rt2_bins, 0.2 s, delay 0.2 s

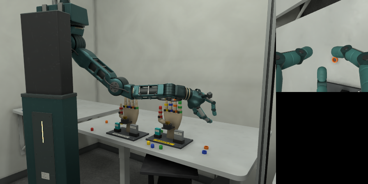R 165 -709 189, 31 -57 -77, -36 67 -64, 38, tips 0 -28 152, 24 14 152, -24 14 152. Base. Camera -947 -744 459, 93 34 -14, 34 -94 0

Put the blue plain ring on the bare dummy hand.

0 128 128 113 128 128 128 189 128 128 128 128 128 128 128 128 128 128 128 128
